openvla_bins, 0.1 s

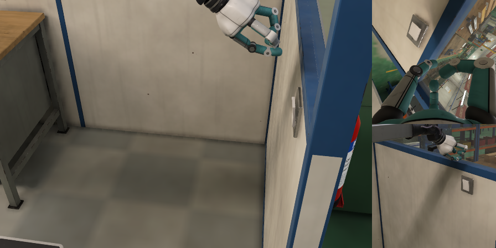R 190 -156 908, 76 59 28, 62 -55 -56, 10, tips 0 0 147, 17 9 108, -17 10 108. Camera 1647, -1 -80 -60

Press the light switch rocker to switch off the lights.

128 133 132 128 128 128 17 128 128 128 128 128 128 128 128 128
